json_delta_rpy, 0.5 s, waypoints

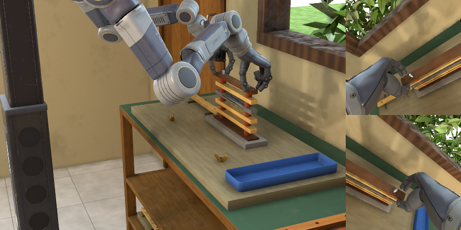R 561 -120 221, -2 8 -100, 100 -3 -2, 32, tips 15 23 124, 24 70 125, 7 70 125, -10 40 66, -21 39 59. L 567 109 220, -2 -7 -100, -100 3 2, 32, tips 15 -24 124, 23 -70 125, 7 -70 125, -10 -40 66, -21 -40 59. Base. Camera -256 -1491 675, 35 88 -32, 93 -38 -2

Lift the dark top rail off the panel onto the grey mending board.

{"right": {"position": {"x": 0.1, "y": 0.1, "z": -6.6}, "rotation": {"roll": -0.5, "pitch": -0.1, "yaw": 0.0}, "grip": 0.26, "thumb": {"thumb_x": 0.0, "thumb_y": 4.5, "thumb_z": 0.0}, "index": {"index_x": 0.0, "index_y": -3.5, "index_z": 0.0}, "middle": {"middle_x": 0.0, "middle_y": -4.5, "middle_z": 0.0}, "ring": {"ring_x": -0.1, "ring_y": 0.0, "ring_z": -0.5}, "little": {"little_x": 0.0, "little_y": 0.0, "little_z": -0.1}}, "left": {"position": {"x": 0.2, "y": 0.1, "z": -6.7}, "rotation": {"roll": -0.2, "pitch": 0.2, "yaw": -0.4}, "grip": 0.25, "thumb": {"thumb_x": 0.0, "thumb_y": -4.5, "thumb_z": 0.0}, "index": {"index_x": 0.0, "index_y": 4.5, "index_z": 0.0}, "middle": {"middle_x": 0.0, "middle_y": 4.5, "middle_z": 0.0}, "ring": {"ring_x": 0.0, "ring_y": 0.1, "ring_z": -0.1}, "little": {"little_x": 0.2, "little_y": 0.0, "little_z": 0.1}}, "base": {"forward": 0.6, "left": -0.1, "turn_left": 0.0}}
